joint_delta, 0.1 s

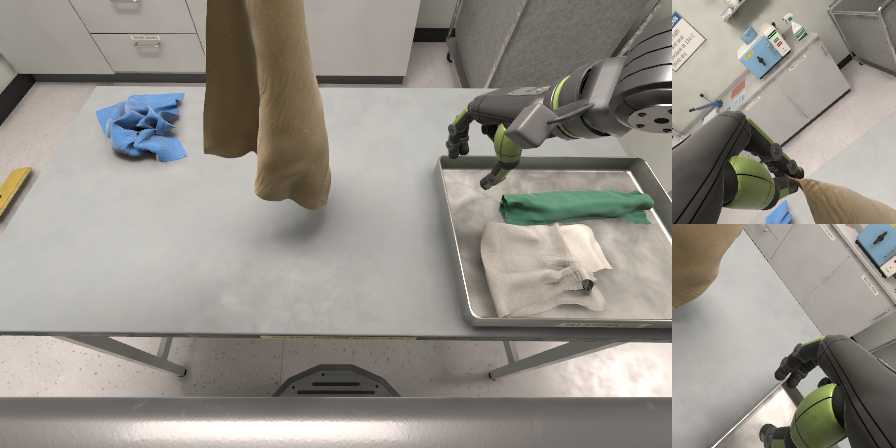R joints 100 68 -87 135 73 -69 47, 396 -189 992, 2 0 -100, 91 41 2, 46, tips 15 16 125, 24 77 125, 6 77 125, -10 40 66, -22 39 59. L joints 130 25 -71 88 83 -102 57, 454 73 1320, 21 0 -98, -97 10 -21, 0, tips 14 -41 125, 25 -46 124, 8 -50 125, -10 -43 56, -22 -41 51. Torso joints 373. Base. Head 0 58. Camera 91 -1 1327, 53 0 -85, 0 -100 0

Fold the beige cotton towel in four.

R500500500500500500500501t500500500i500500500m500501500r500500500l500500499 L504451497473491499521500t505469486i493512495m497514492r500500500l500500500 B500500500
